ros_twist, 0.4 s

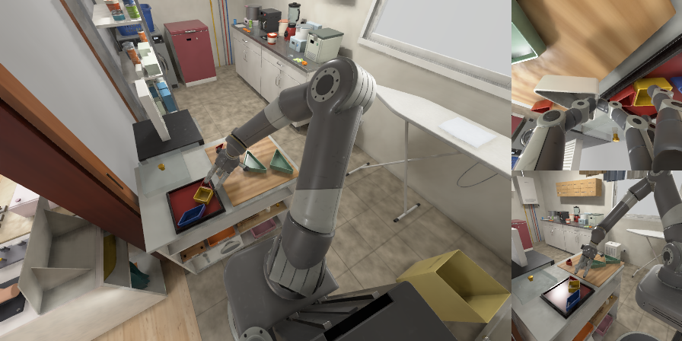R 591 63 106, 34 27 -90, -65 76 -2, 0, tips 0 -12 175, 30 95 176, 0 8 177, -30 95 176. Base. Camera 9 127 814, 57 -24 -78, -39 -92 0

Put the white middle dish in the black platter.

twist: {linear: {x: -0.194, y: 0.117, z: 0.002}, angular: {x: 0.00, y: -0.02, z: 1.20}}
gripper: {position: 0.000}
thumb: {thumb_x: 0.000, thumb_y: 0.000, thumb_z: 0.000}
index: {index_x: 0.000, index_y: 0.000, index_z: 0.000}
middle: {middle_x: 0.000, middle_y: 0.000, middle_z: 0.000}
ring: {ring_x: 0.000, ring_y: 0.000, ring_z: 0.000}
cmd_vel: {linear: {x: 0.000, y: 0.000}, angular: {z: 0.000}}
